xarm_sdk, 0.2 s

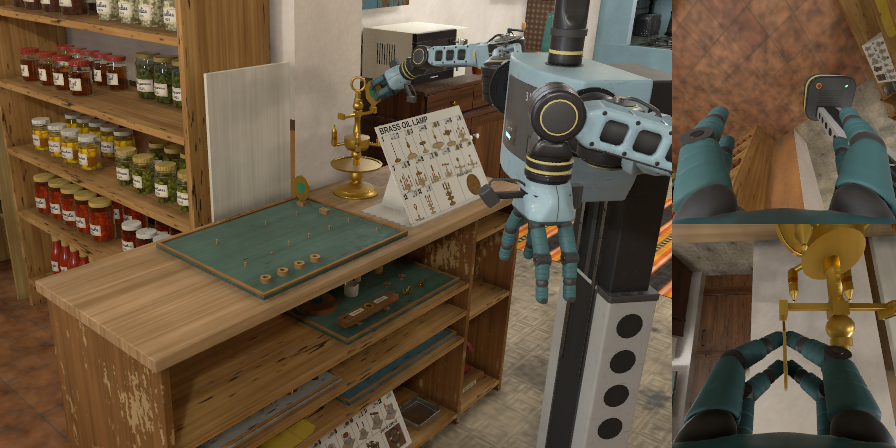R 216 -901 315, 51 -64 -57, 79 62 1, 0, tips 19 -5 130, 19 7 130, -19 7 130, -19 -5 131. L 262 428 336, 0 0 -100, 0 -100 0, 112, tips 19 66 131, 19 -66 131, -19 -66 131, -19 66 131. Base. Camera 665 1255 751, -14 -92 -37, -99 14 1
right.set_servo_cartesian([216.1, -900.7, 315.1, 178.5, 55.0, 127.0])
right.set_gripper_position(0)
right.move_thumb(18.5, -5.4, 129.9)
right.move_index(18.6, 6.7, 130.3)
right.move_middle(-18.6, 7.1, 130.2)
right.move_ring(-18.6, -5.0, 130.5)
left.set_servo_cartesian([262.5, 427.7, 335.8, -180.0, 0.1, 0.0])
left.set_gripper_position(850)
left.move_thumb(18.6, 66.1, 131.0)
left.move_index(18.6, -66.1, 131.0)
left.move_middle(-18.6, -66.1, 131.0)
left.move_ring(-18.6, 66.1, 131.0)
base.move(0.0, 0.0, 0.0)

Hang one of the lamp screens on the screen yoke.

right.set_servo_cartesian([215.9, -901.5, 310.1, 178.6, 55.0, 127.1])
right.move_thumb(18.6, 17.9, 114.9)
right.move_index(18.6, -32.0, 96.5)
right.move_middle(-18.6, -30.5, 99.2)
right.move_ring(-18.6, 32.1, 99.5)
left.set_servo_cartesian([262.5, 427.8, 335.7, -180.0, 0.1, 0.0])
base.move(0.0, 0.1, 0.0)
